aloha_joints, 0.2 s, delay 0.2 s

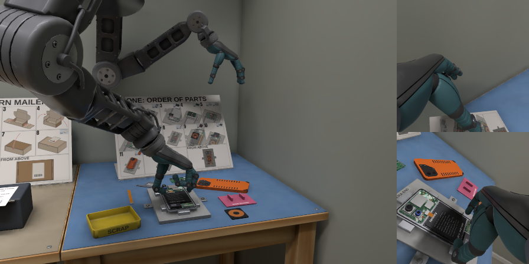R joints -31 22 -53 105 -52 -56 78, 155 -51 47, 0 0 -100, 100 0 0, 36, tips 15 12 111, 15 83 114, 7 44 74, -10 40 66. L joints -11 19 -8 139 6 -89 20, 402 220 328, 0 0 -100, -100 0 0, 96, tips 15 12 123, 21 -106 124, 4 -106 125, -13 -107 122. Torso joints 590. Base. Camera -23 -805 368, 30 93 -20, 95 -30 1
[-0.198, 0.332, -0.143, 2.433, 0.108, -1.547, 0.342, 1.00, 0.015, 0.012, 0.123, 0.021, -0.106, 0.124, 0.004, -0.106, 0.125, -0.013, -0.107, 0.122, -0.548, 0.382, -0.923, 1.841, -0.912, -0.984, 1.359, 0.38, 0.015, 0.012, 0.111, 0.015, 0.083, 0.114, 0.007, 0.044, 0.074, -0.010, 0.040, 0.066, 0.590, 0.000, 0.000, 0.000]

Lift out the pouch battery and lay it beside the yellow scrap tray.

[-0.197, 0.332, -0.143, 2.433, 0.108, -1.547, 0.342, 1.00, 0.015, 0.012, 0.123, 0.021, -0.106, 0.124, 0.004, -0.106, 0.125, -0.013, -0.107, 0.122, -0.529, 0.379, -0.910, 1.806, -0.902, -0.958, 1.368, 0.40, 0.016, 0.011, 0.114, 0.015, 0.083, 0.115, 0.007, 0.044, 0.074, -0.010, 0.040, 0.065, 0.590, 0.000, 0.000, 0.000]
